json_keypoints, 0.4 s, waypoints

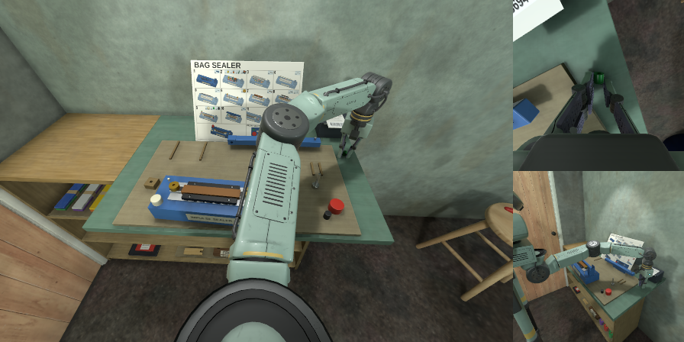R 790 -357 24, 0 0 -100, -50 -87 0, 16. Base. Camera 236 -3 519, 69 -2 -73, -4 -100 0
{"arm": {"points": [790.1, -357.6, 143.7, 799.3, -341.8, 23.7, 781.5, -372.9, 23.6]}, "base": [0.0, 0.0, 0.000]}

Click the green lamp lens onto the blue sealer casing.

{"arm": {"points": [789.6, -355.1, 155.7, 797.3, -342.0, 35.7, 782.6, -367.7, 35.6]}, "base": [-0.2, 0.1, 0.000]}
